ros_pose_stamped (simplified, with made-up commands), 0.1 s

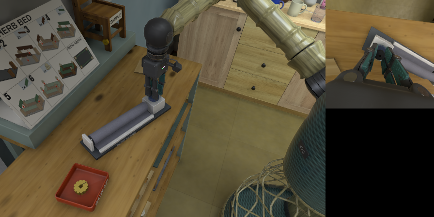R 705 -193 94, 0 0 -100, 52 85 0, 21. Camera 710 479 686, -4 -70 -71, -100 -1 8
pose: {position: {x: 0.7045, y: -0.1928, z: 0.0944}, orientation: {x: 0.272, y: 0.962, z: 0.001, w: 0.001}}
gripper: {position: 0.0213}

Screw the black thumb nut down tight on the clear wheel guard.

pose: {position: {x: 0.7048, y: -0.1933, z: 0.0944}, orientation: {x: 0.485, y: 0.874, z: 0.001, w: 0.001}}
gripper: {position: 0.0003}
